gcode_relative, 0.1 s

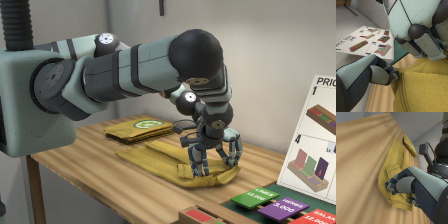R 380 -240 43, 1 0 -100, 31 95 0, 0, tips 13 37 105, 19 44 106, 4 42 105, -11 38 102. L 493 -244 44, 7 -21 -98, -30 93 -22, 0, tips 13 -33 104, 18 -41 105, 3 -40 106, -11 -39 102. Base. Camera -329 -1055 465, 59 77 -23, 79 -62 -5

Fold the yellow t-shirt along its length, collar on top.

T1 G91 G1 X-0.8 Y-3.4 Z0.5 A0.0 B-0.1 C0.3 S0.0
T2 G91 G1 X-0.1 Y-4.0 Z1.5 A-0.9 B-0.2 C-0.3 S0.0
